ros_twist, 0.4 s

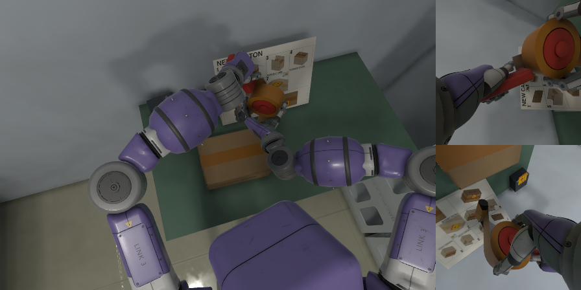R 606 -48 335, 92 -38 -3, 32 82 -47, 96, tips 16 -10 123, 21 107 122, 4 107 125, -13 104 121. L 687 58 393, 54 28 -80, -63 76 -15, 0, tips 64 -96 79, 21 -38 76, 4 -38 70, -12 -41 65. Base. Camera 234 121 987, 35 -2 -94, -4 -100 0

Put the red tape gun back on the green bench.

right_twist: {linear: {x: 0.000, y: 0.000, z: 0.000}, angular: {x: 0.00, y: 0.00, z: 0.00}}
right_gripper: {position: 0.085}
right_thumb: {thumb_x: -0.005, thumb_y: -0.002, thumb_z: -0.003}
right_index: {index_x: 0.000, index_y: -0.003, index_z: 0.001}
right_middle: {middle_x: 0.000, middle_y: -0.005, middle_z: -0.001}
right_ring: {ring_x: 0.002, ring_y: -0.002, ring_z: 0.001}
left_twist: {linear: {x: 0.001, y: 0.000, z: -0.002}, angular: {x: 0.03, y: -0.01, z: -0.01}}
left_gripper: {position: 0.000}
left_thumb: {thumb_x: 0.000, thumb_y: 0.000, thumb_z: 0.000}
left_index: {index_x: 0.002, index_y: -0.002, index_z: 0.008}
left_middle: {middle_x: 0.001, middle_y: 0.003, middle_z: 0.006}
left_ring: {ring_x: 0.000, ring_y: 0.002, ring_z: 0.006}
cmd_vel: {linear: {x: 0.000, y: 0.000}, angular: {z: 0.000}}
